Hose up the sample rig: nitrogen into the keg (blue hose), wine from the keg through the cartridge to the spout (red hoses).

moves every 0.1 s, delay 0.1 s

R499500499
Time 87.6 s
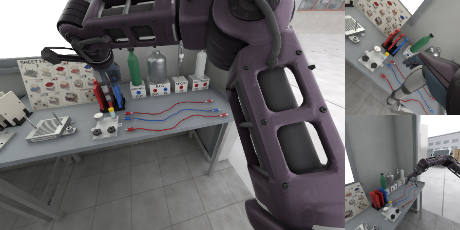C540 R450550339500600500469500595080t513490603i518589604m503590605r489590602l476588586e523505299 E482539

B502498503
B506494511
B511487523
R501500501 B517481535
B523476544
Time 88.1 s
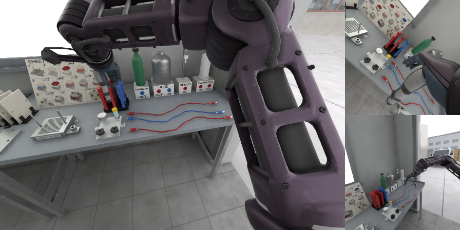C539 R450550339500600500469500595080t513490603i518589604m503590605r489590602l476588586e524506300 E482539

B528471553
B532466562
B536463569
B539461574
B541459577
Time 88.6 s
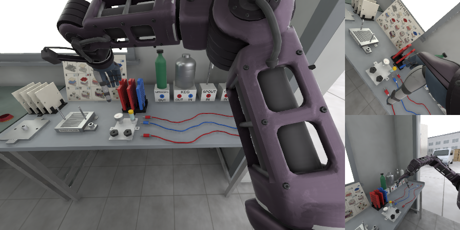C539 R450550339500600500469500595080t513490603i518589604m503590605r489590602l476588586e524506296 E482539

B541459577
B541459578
B540460577
B538462572
B535464567
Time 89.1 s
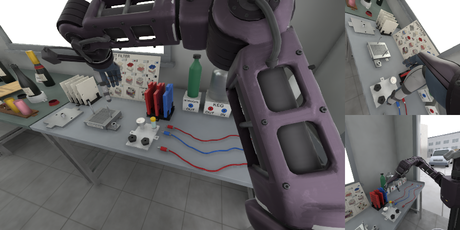C540 R450550339500600500469500595080t513490603i518589604m503590605r489590602l476588586e524505296 E482539

B531468560
B527472553
B522477543
B517481534
B511488522
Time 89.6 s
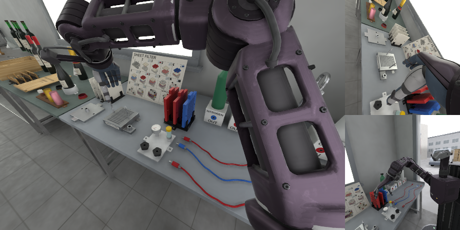C540 R450550339500600500469500595080t513490603i518589604m503590605r489590602l476588586e523505297 E482539

B505494511
hold
hold
hold
hold
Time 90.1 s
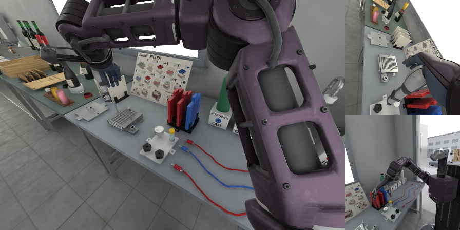C539 R450550339500600500469500595080t513490603i518589604m503590605r489590602l476588586e523505299 E482539

hold
hold
hold
hold
R499497499
R500492499e500493500
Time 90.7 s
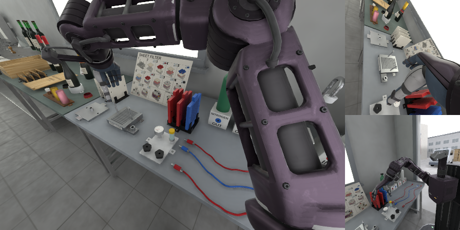C540 R450550339500600500469500595080t513490603i518589604m503590605r489590602l476588586e523505299 E482539

R500487499e500487500
R499483498e500482500
R499481498e500480500
R499477499e500478500
R500473499e500477499
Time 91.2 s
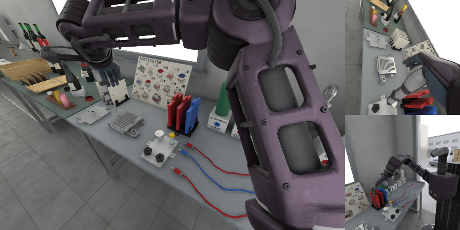C540 R450550339500600500469500595080t513490603i518589604m503590605r489590602l476588586e523506299 E482539

R500473499e500478499
R499477499e500479500
R499479499e500479500
R499479499e500479500
R500479498e500479500
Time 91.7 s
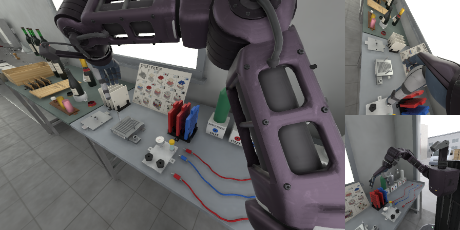C540 R450548339500600500469500595080t513490603i518589604m503590605r489590602l476588586e523506299 E482539

R500479498e500479500
R500478499e500479500
R499479499e500480500
R499479499e500480500
R499480498e500480500
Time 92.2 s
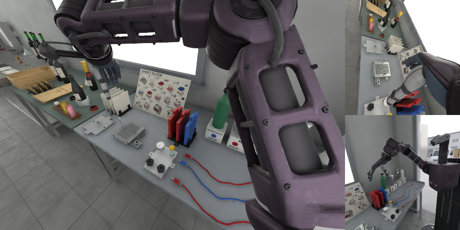C540 R450548339500600500469500595080t513490603i518589604m503590605r489590602l476588586e523505299 E482539

R499481498e500480500
R499480499e500480500
R500480499e500480500
R500481499e500480500
R500479499e500480500
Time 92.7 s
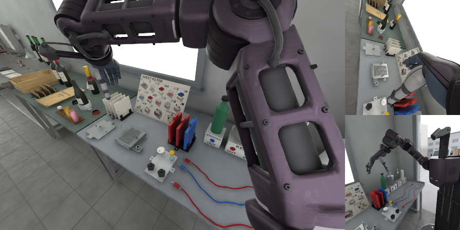C540 R450548339500600500469500595080t513490603i518589604m503590605r489590602l476588586e523506299 E482539

R499479498e500480500
R499479498e500480500
R499481498e500480501
R499479499e500479501
R499477499e500478500
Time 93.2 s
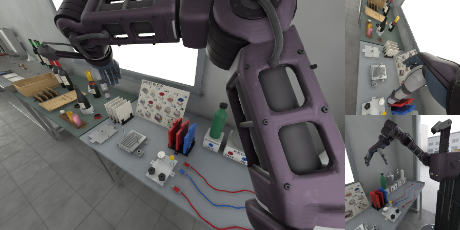C540 R450549339500600500469500595080t513490603i518589604m503590605r489590602l476588586e523506299 E482539

R500478499e500478500
R500478498e500478500
R499479498e500479500
R499480498e500479500
R499482499e500479501
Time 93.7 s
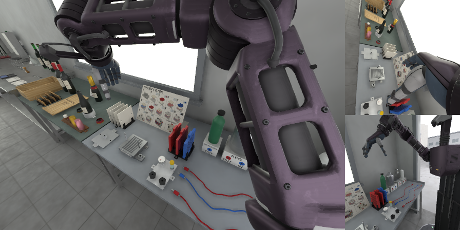C540 R450549339500600500469500595080t513490603i518589604m503590605r489590602l476588586e523505299 E482539

R499485499e501482501
R500490499e500488501
Re500495500
hold
R499498498
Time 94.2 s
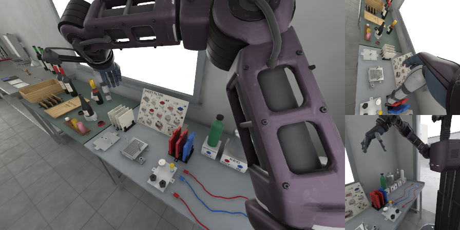C540 R450550339500600500469500595080t513490603i518589604m503590605r489590602l476588586e523505299 E482539

hold
hold
hold
E488506
E462518
E428533
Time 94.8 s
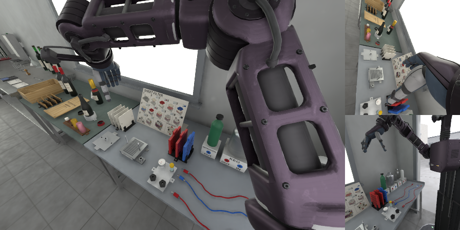C540 R449550339500600500468500595080t513490603i518589604m503590605r489590602l476588586e523505299 E481539

E398547
E380555
E381555
E401546
E435531
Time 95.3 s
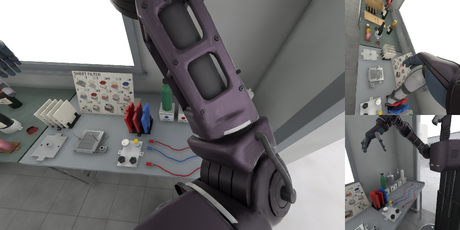C553 R400544303500600500426500568080t513490603i518589604m503590605r489590602l476588586e484500304 E452552

hold
hold
hold
hold
hold
